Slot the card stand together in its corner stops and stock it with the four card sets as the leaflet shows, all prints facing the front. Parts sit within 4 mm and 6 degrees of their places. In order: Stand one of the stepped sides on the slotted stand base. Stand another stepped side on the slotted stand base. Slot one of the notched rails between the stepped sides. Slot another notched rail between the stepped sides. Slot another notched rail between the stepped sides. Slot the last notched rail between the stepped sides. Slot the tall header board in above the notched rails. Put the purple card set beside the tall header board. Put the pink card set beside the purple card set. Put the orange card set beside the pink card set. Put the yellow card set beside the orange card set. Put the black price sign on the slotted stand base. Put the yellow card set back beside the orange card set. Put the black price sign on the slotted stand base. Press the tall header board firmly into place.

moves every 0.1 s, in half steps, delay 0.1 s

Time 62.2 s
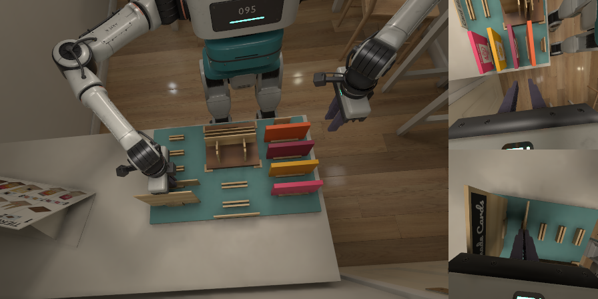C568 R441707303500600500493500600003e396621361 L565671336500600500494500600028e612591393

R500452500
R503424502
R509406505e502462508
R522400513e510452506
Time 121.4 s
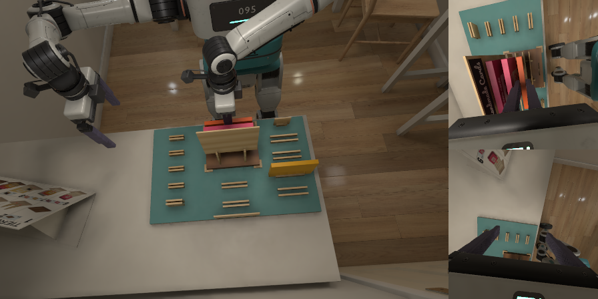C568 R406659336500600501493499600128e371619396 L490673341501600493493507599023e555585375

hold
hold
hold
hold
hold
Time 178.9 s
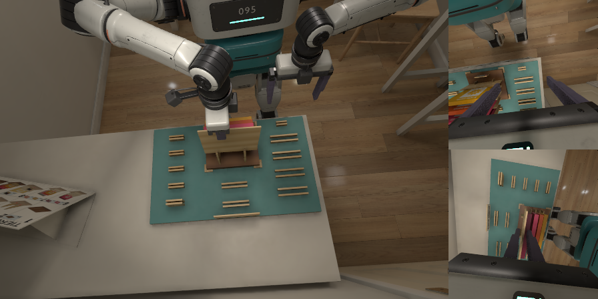C568 R486657325497600501494499600019e423586362 L539671358499600500600501507128e609598385

hold
hold
hold
hold
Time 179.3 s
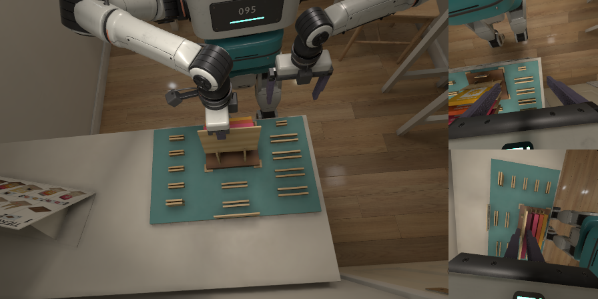C568 R486657325497600501494499600007e423586362 L539671358499600500600501507128e609598385

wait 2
R498502499
R497504501499500497500
R497506501
R497506501499500497500e492496507 L500500500
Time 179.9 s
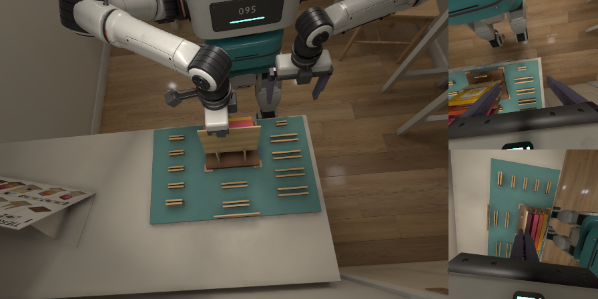C568 R485657325498600501494499600003e422587362 L539671358499600500600501507128e609598385

R497508501499500497500
R498508503498500499500
R499508502498500499500
hold
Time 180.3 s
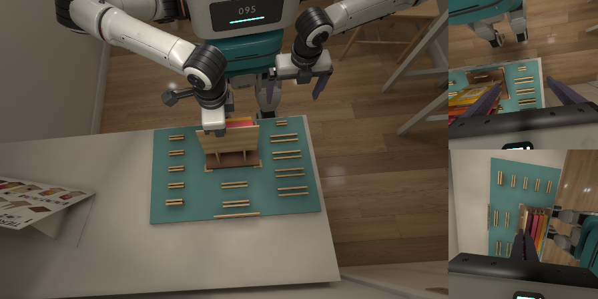C568 R485657325500600500494500600003e421586363 L539671358499600500600501507128e609598385

hold
hold
R500504500
R500500500500500500510
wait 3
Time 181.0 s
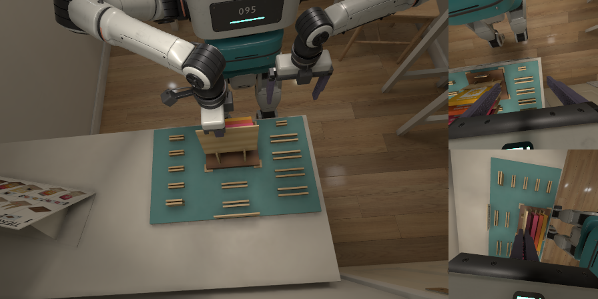C568 R485657325500600500494500600003e420586364 L539671358499600500600501507128e609598385

hold
hold
R500496500
R500476500
R500456500500500500506
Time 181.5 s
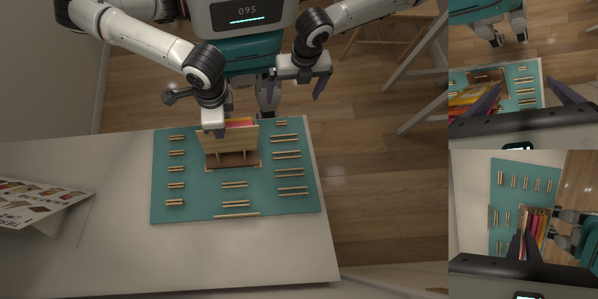C568 R485657325500600500494500600013e420586364 L539671358499600500600501507128e609598385

R494446503
R480450507500500500536
R450464515
R420480525500500500540e432500537
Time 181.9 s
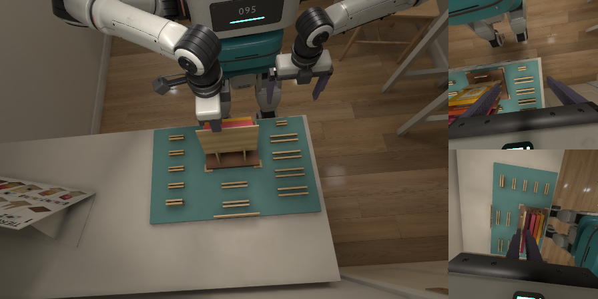C568 R484648326500600500494500600013e419583366 L539671358499600500600501507128e609598385

R402490533500500500540e417508547
R396494534502500501540e414518547
R397498533502500501540e419526548
R406498531502500501540
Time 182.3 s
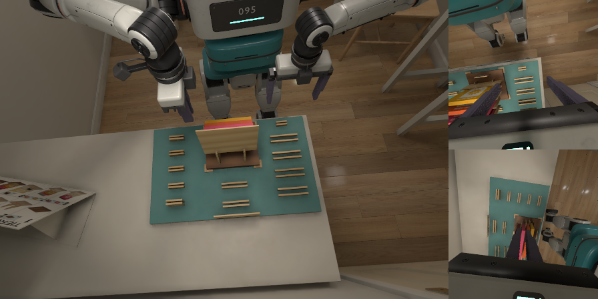C568 R463643332500600499494501600014e402585376 L539671358499600500600501507128e609598385

R426498524502500501540
R451498516501500503540
R477500507501500503540
R495500501502500501534
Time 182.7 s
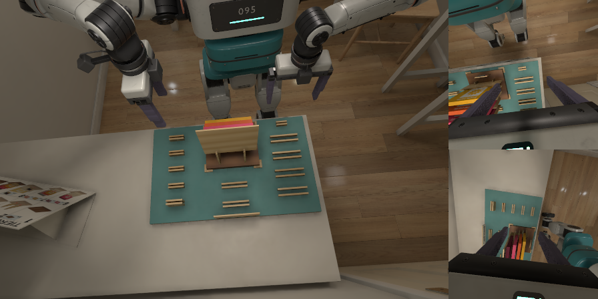C568 R447643337501600500494500600094e389591384 L538671358499600500600501507128e609598385

hold
hold
hold
hold
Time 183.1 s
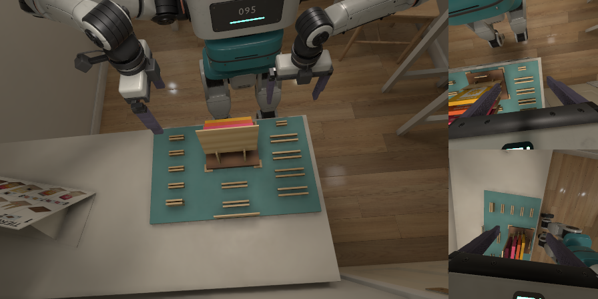C568 R446643337500600500494500600128e389592384 L539671358499600500600501507128e609598385

hold
hold
hold
hold
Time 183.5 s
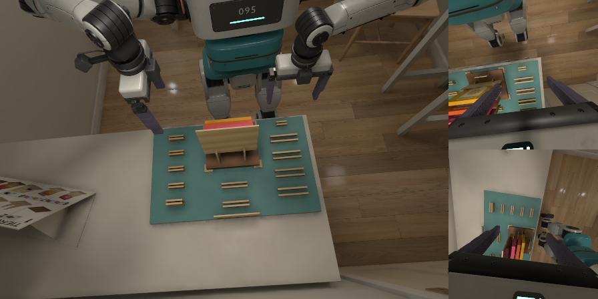C568 R446643337500600500494500600128e389592384 L539671358499600500600501507128e609598385

hold
hold
hold
hold
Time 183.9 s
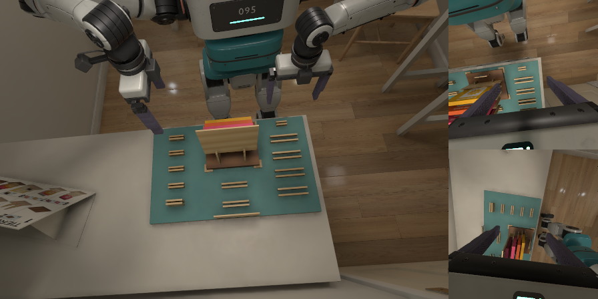C568 R446643337500600500494500600128e389592384 L539671358499600500600501507128e609598385

done
